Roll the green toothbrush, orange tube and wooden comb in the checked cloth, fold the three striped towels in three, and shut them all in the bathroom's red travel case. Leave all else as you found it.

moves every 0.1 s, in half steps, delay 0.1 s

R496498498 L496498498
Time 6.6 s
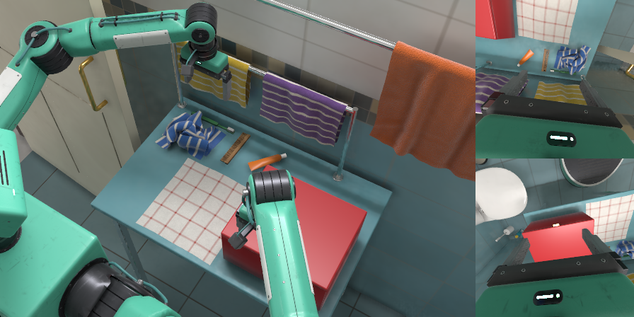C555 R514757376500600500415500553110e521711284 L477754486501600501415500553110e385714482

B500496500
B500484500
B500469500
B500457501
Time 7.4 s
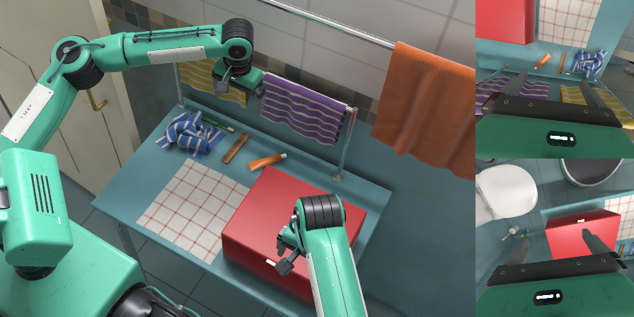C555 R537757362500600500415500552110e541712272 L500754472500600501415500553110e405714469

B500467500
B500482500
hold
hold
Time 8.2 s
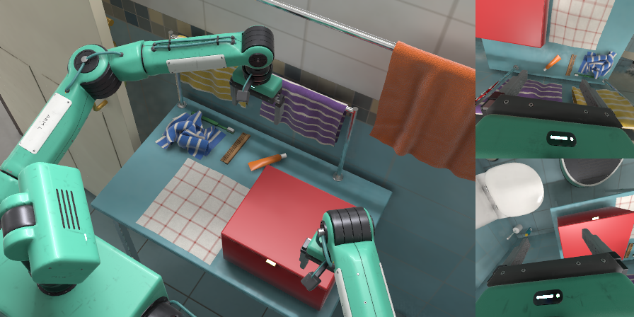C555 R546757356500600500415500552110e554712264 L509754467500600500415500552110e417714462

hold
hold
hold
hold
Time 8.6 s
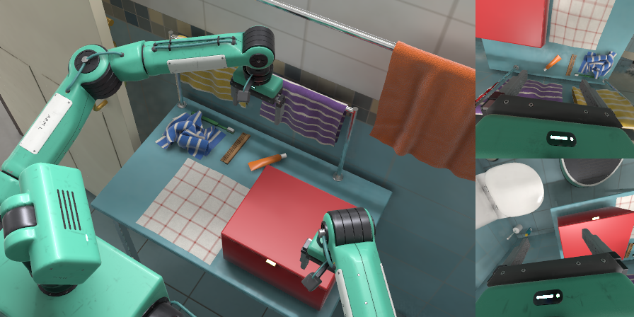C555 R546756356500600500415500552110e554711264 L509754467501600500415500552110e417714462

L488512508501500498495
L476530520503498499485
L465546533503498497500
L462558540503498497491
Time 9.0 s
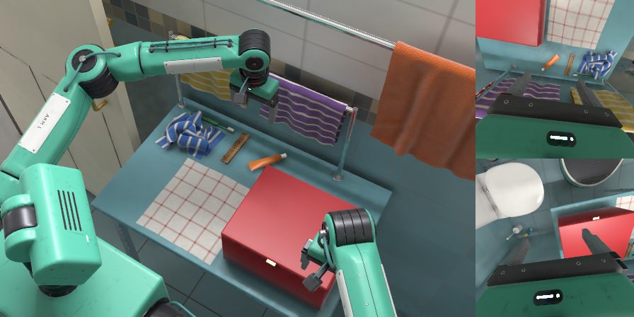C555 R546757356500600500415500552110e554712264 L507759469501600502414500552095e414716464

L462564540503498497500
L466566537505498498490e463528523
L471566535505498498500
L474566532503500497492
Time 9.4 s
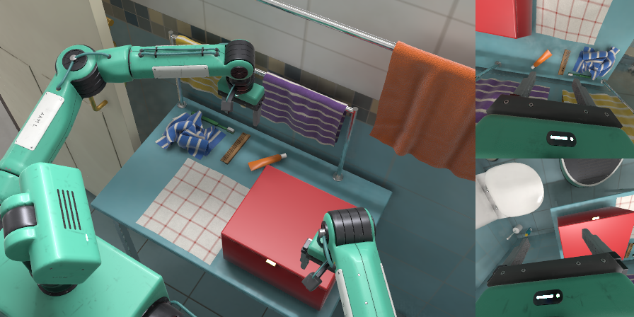C555 R546757356500600500415500552110e554712264 L499773478503600505414500550076e406723470

L478570530503500497500
L481572527503500497493
L484572526503500497500e487532509
L487572525503500497494
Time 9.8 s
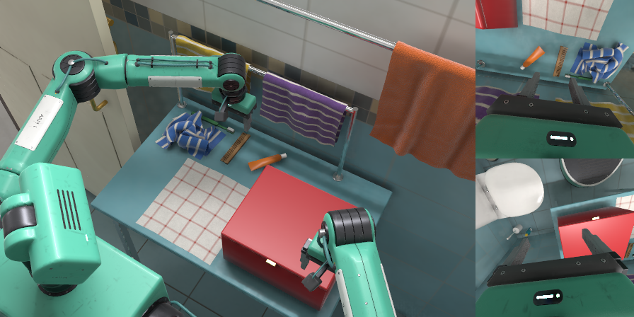C555 R546757356500600500415500552110e554712264 L495789485505600507414500550061e400731474

L489574524505500498500
L493578521503500497495
L496570518503500497500
L495562515503500497500
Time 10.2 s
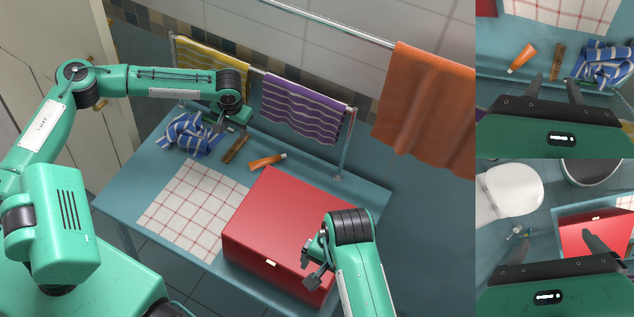C555 R546757356500600500415500552110e554712264 L494806490506599510414500550050e399739476

L498546510e507524499
L499530506e508510497
L499514502e505508498
L497502501501500498497
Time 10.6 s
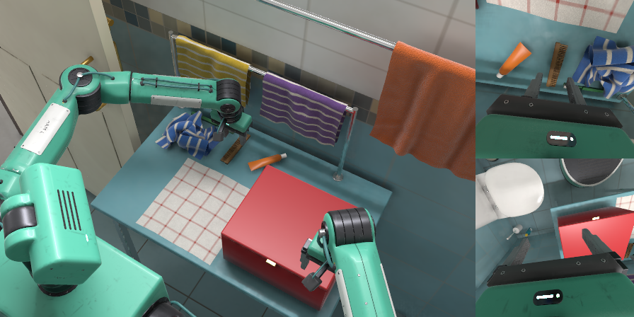C555 R546757356500600500415500552110e554712264 L494815492507599511414500550050e399744476

L496498500501500498497
hold
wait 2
L498498499
hold
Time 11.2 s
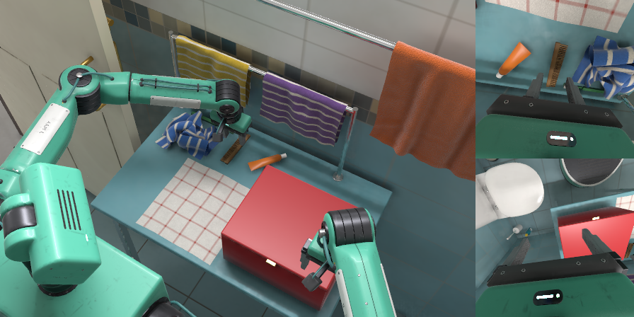C555 R546757356500600500415500552110e554712264 L494815492508599512414501550047e399744476

L496496498
hold
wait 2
L497512501498502504500
L497528501496504505500
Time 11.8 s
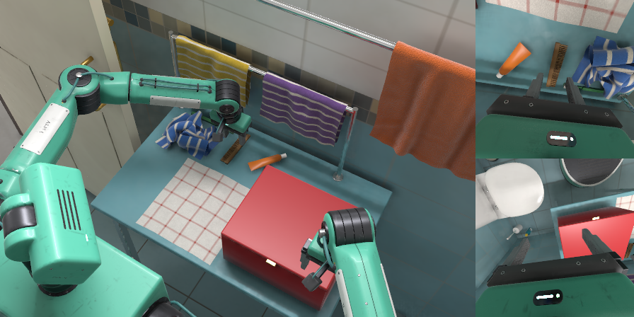C555 R546757356500600500415500552110e554712264 L494815492508599512414501551047e398744476

L497536501494504504500
L497534503494504504497
L497532503493504506500
L497530503494504504500
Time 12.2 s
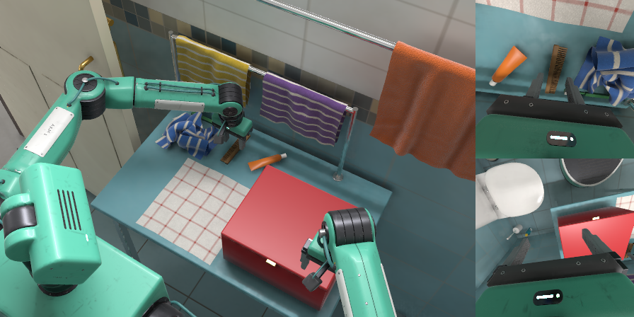C555 R546757356500600500415500552110e554712264 L494822493504600507415500553044e401749475

L499518502
hold
L496498498500500500500
L496498498
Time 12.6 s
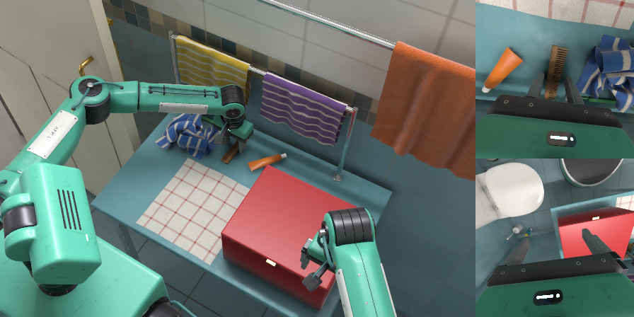C555 R546757356500600500415500552110e554712264 L494827494503600505416500555044e403752474

hold
L498502499
L498506499
L498506499
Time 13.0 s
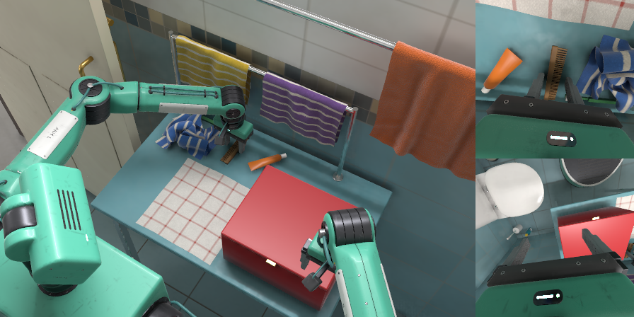C555 R546757356500600500415500552110e554712264 L494827494502600504416500554044e403752474

L498506499
L496506498
L496506498
L497506501
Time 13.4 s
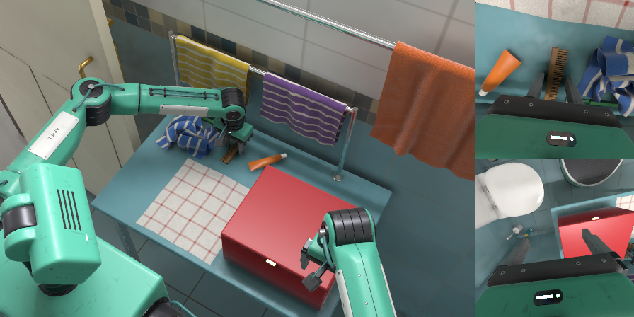C555 R546757356500600500415500552110e554712264 L494829493502600504416500554044e403753474

L497506501e508498497
L498498499e505502498
hold
hold
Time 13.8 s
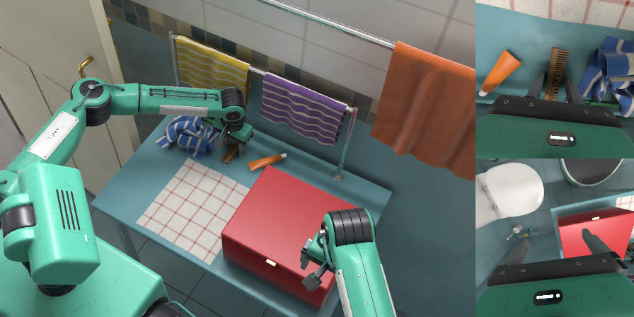C555 R546757356500600500415500552110e554711264 L494829493502600504416500555044e403753474

hold
hold
hold
L497498501500500500496
hold
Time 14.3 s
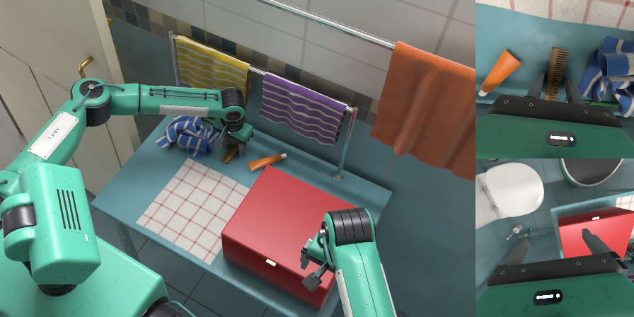C555 R546757356500600500415500552110e554712264 L494829493502600504416500555041e403754474

L498498499500500500496
hold
L498496499500500500496
hold
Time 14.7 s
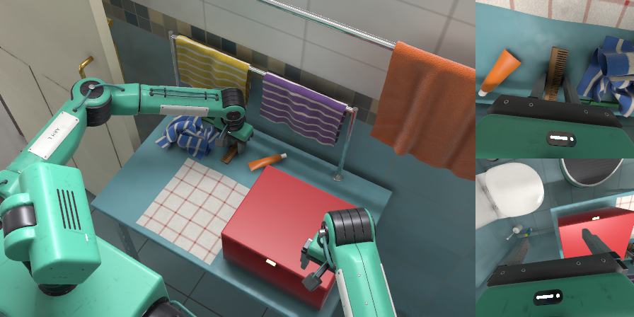C555 R546757356500600500415500552110e554712264 L494829493502600504416499555032e403754474

L497498501501500498496
hold
L496498498500500500496
hold
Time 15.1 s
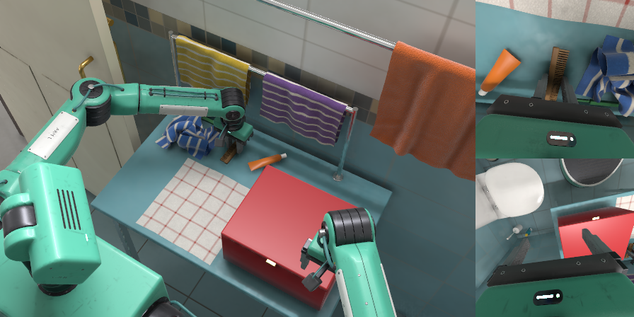C555 R546757356500600500415500552110e554712264 L494829494503600504416500555028e403754474

L498498499500500500496
hold
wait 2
L497476497500508500500
L496454494500514500500
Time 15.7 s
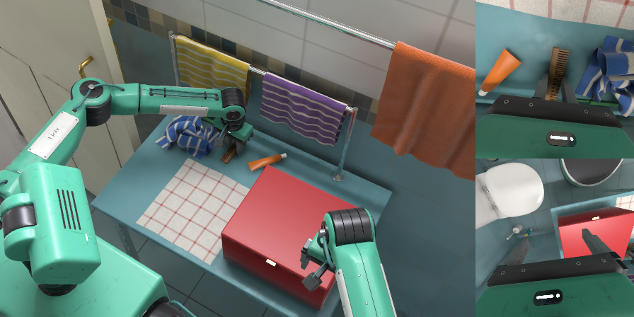C555 R546757356500600500415500552110e554712264 L494829494502600504416500555027e403754474

L493442490501522498500
L491448485500526500500
L489458480498528499500
L487472476498528499500
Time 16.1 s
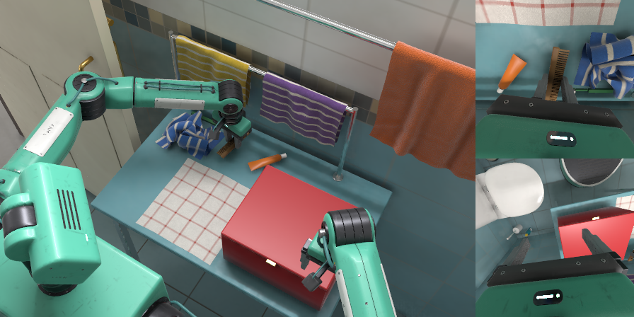C555 R546757356500600500415500552110e554712264 L493818492503600505425500567027e400749475

L484482473500528500500e486484507
L484482468500530500500
L482484463500530500500
L480486458500530500500
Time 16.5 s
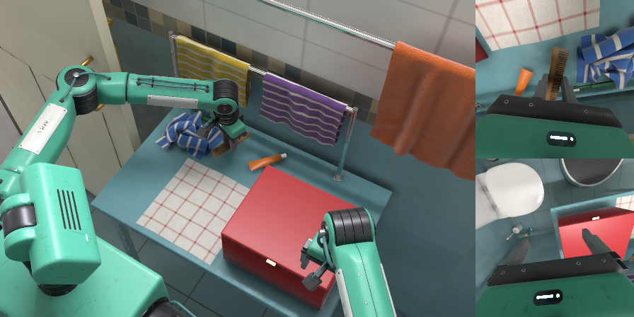C555 R546757356500600500415500552110e554712264 L490814486504600504442500581027e396745477

L478488457500528500500
L476488456498528499500
L476490456498530499500
L476492456500530500500
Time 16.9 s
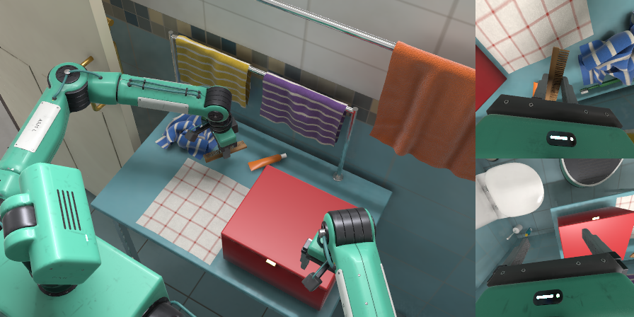C555 R546757356500600500415500552110e554712264 L486811476505600503461500592027e391744478

L477494454499528502500e486492502
L477496454499528502500e486492502
L476498456500528500500e490496502
L476498456500530500500
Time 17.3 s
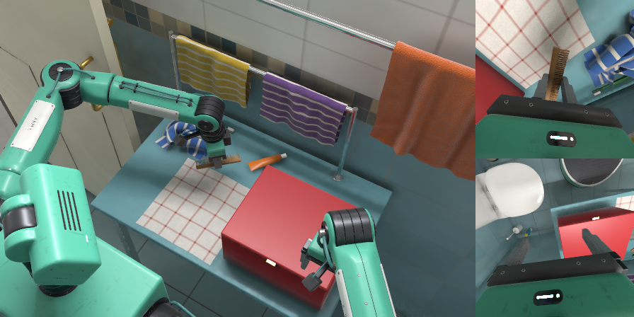C555 R546757356500600500415500552110e554712264 L481810467505600501482500598027e387743479

L475502454498532499500
L474506451498534499500
L472506450500536500500
L473506448500538500500
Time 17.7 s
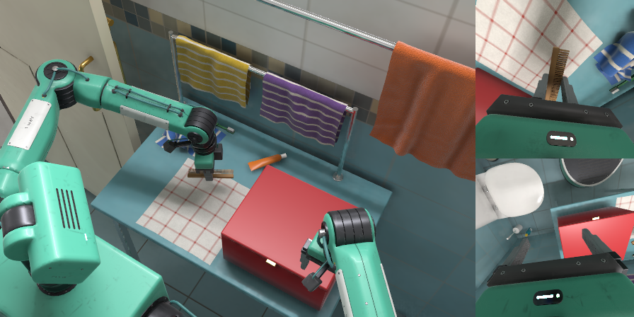C555 R546757356500600500415500552110e554711264 L476811457506600500507500600027e384743479

L473510448500536500500
Re499496502 L472512450500536500500e498502499
L473516453499532502500e500504500
L475518454500528500500e499510502
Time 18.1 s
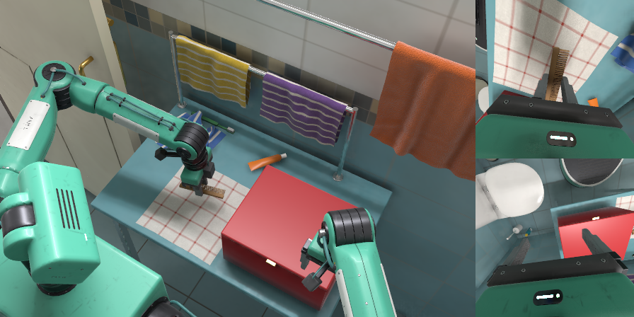C555 R546757356500600500415500552110e554711264 L471814446505600499534499594027e383744480

L477520459500522500500e502514501
L478522466498516499500e503510499
L482532472498510499500
L489534482
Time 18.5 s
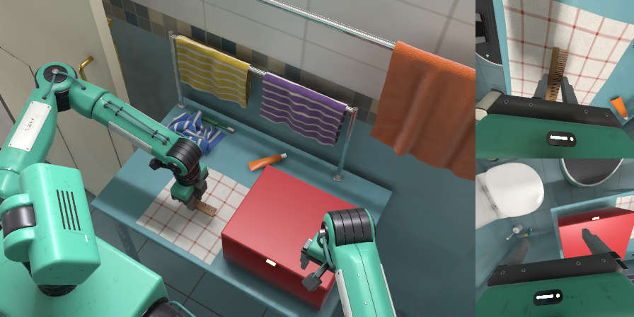C555 R546757356500600500415500552110e554712264 L466819437505600498550500587027e383746480

L491534487
L493528492
L495518496
hold
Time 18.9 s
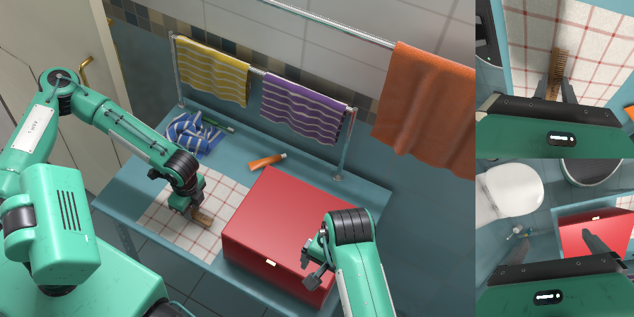C555 R546757356500600500415500552110e553712264 L465826434505600497551500586027e383750479

hold
hold
L498500499
L498502499
L498506499
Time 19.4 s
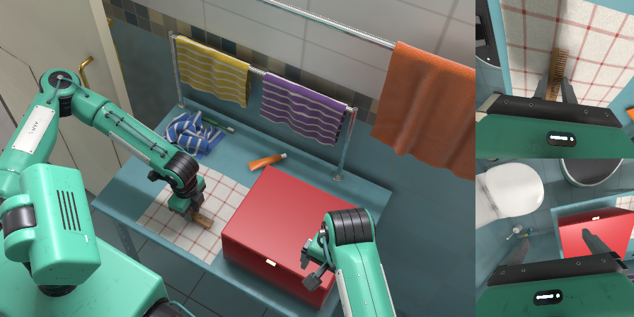C555 R546757356500600500415500552110e554712264 L465827434505600497551500586027e383751479

L498508499
L498506499
L498506499
L498506499
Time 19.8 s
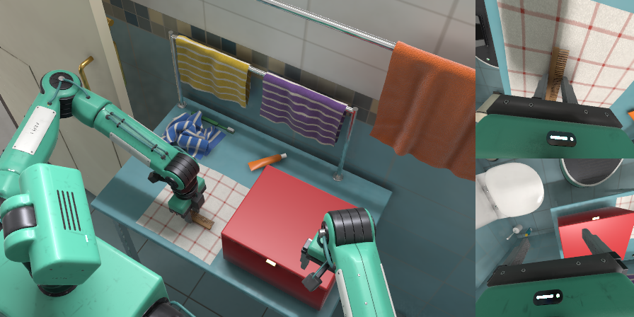C555 R546757356500600500415500552110e554712264 L465829434505600497551500586027e383752479

L497508501502500501500
L498498499500500500500
L498498499
hold
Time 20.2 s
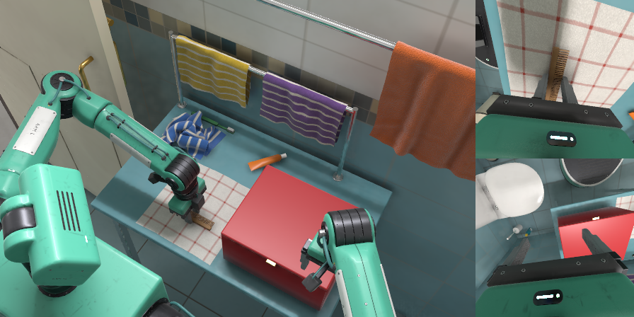C555 R546757356500600500415500552110e554712264 L465829434505600498551500586027e384752479

hold
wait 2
L497496501500500500511
hold
hold
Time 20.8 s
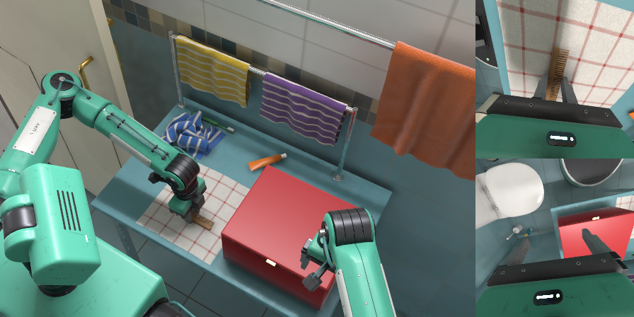C555 R546757356500600500415500552110e553712264 L465829434505600497551500586035e383752479

hold
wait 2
L498472499
L497446501
L498434504
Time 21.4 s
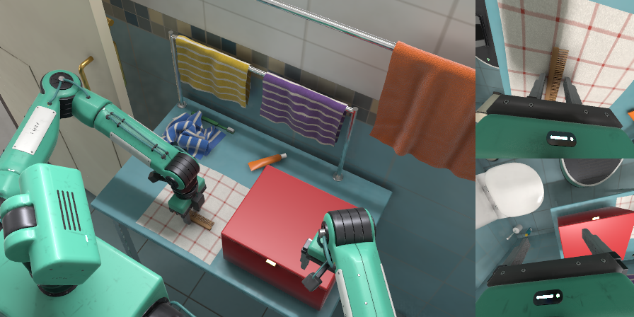C555 R546757356500600500415500552110e553712264 L465827434505600497551500586038e383751479

L501436512502500501500
L501446531505500498500
L501456551510500498497
L500464572515500496500e475468502
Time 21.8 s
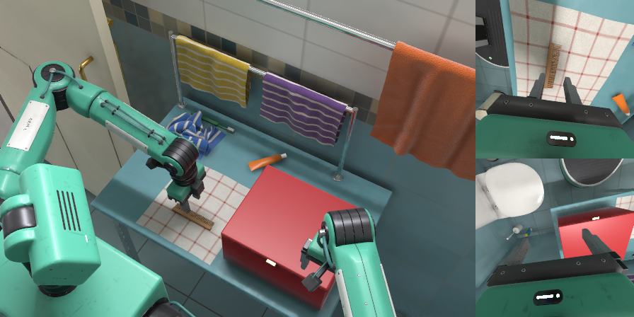C555 R546757356500600500415500552110e554712264 L465814437505600499551498586038e381744480

L502468589519500493500e469468501
L503472605519500491500e464476501
L503476611521502492500
L503484611521502492500
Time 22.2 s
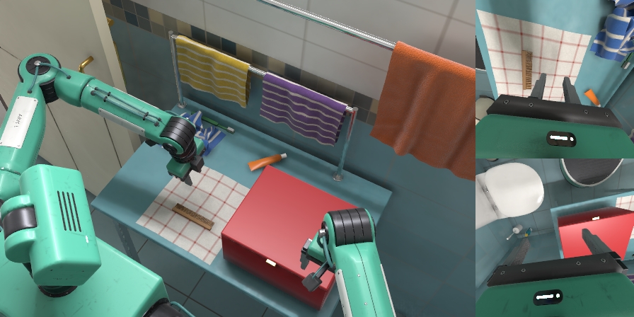C555 R546757356500600500415500552110e553712264 L466807456510599511551485585035e374738480

L504490607521500492497
L506494604519500491497
L507498597517500492500e487504501
L508506600515500491500e491506500
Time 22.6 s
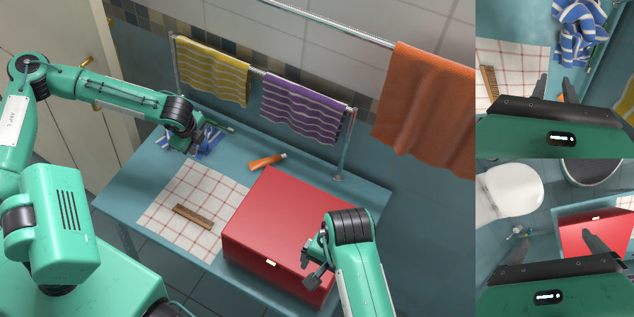C555 R546757356500600500415500552110e554712264 L467804480515595526550470581032e368737480

L509512601516500490500e493514501
L508522600515500491500e497518501
L508526594512500492497
L511528577510500493500
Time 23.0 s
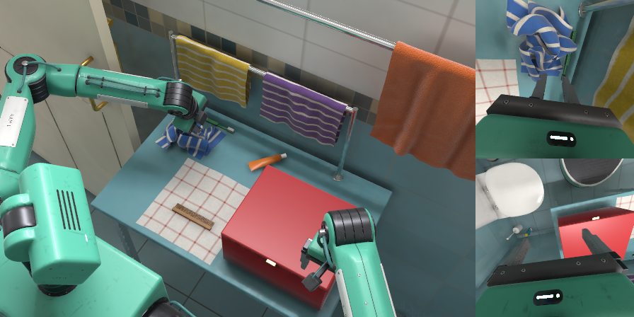C555 R546757356500600500415500552110e554712264 L469807502521591536548459577032e367739480

L513530563
L512536543496500500500
L510538526489500506500
L505532513485500509500
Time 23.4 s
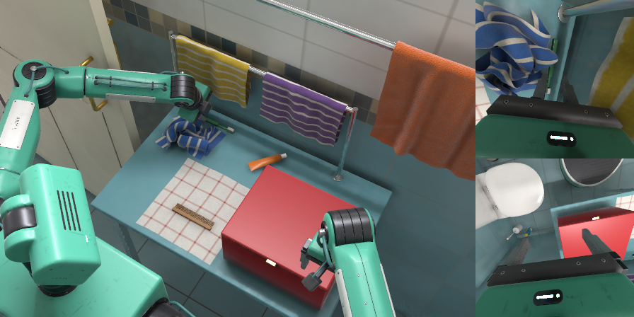C555 R546757356500600500415500552110e553712264 L472814516523590538547456576029e370745481

L504522506488500508500
L499512502493500506500
L498504499497500501500
hold
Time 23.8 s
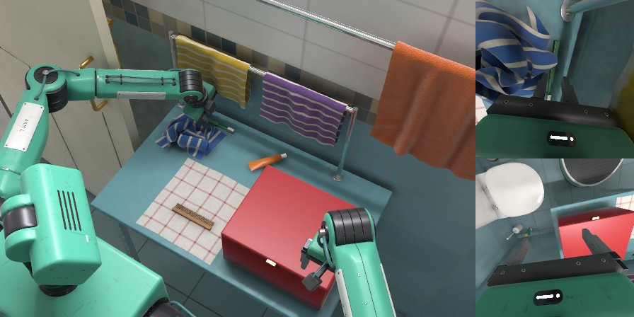C555 R546757356500600500415500552110e553712264 L473820519517594530550466580029e376748480

hold
hold
hold
hold
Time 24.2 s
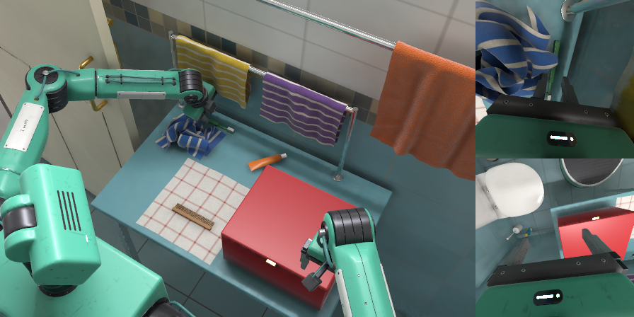C555 R546757356500600500415500552110e553712264 L473820519518594529549466580029e375748480

hold
hold
L498502499497500501497
L500506500495500502500
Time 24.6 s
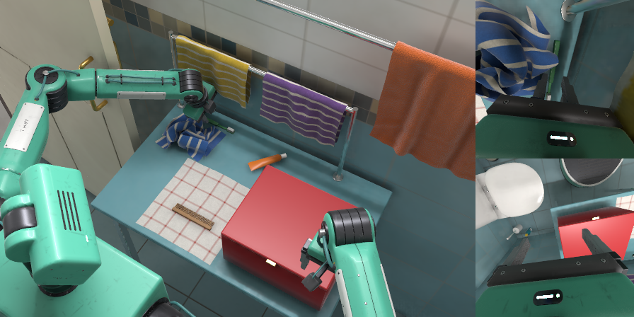C555 R546757356500600500415500552110e553712264 L473820519518594529549466580029e375748480

L502510501491500505500e525504498
L502512501490498507500e526502496
L504512502489498506500
L502514501489498506500
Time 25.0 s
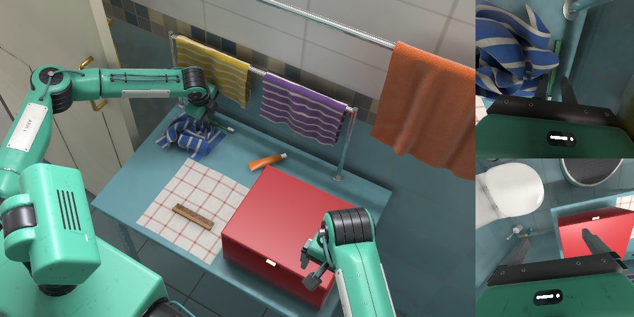C555 R546757356500600500415500552110e553712264 L474822519514596524550472582026e379748480

L502512501489500504497
L501510498491500505497
L500506500494500504500
L500504500497500503500
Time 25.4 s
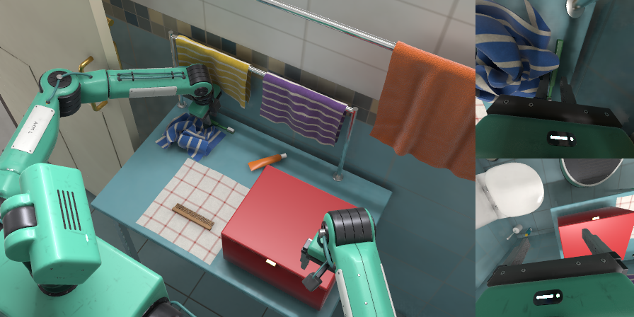C555 R546757356500600500415500552110e554712264 L475825519510598516550481584023e384751479

hold
hold
hold
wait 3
L498502499
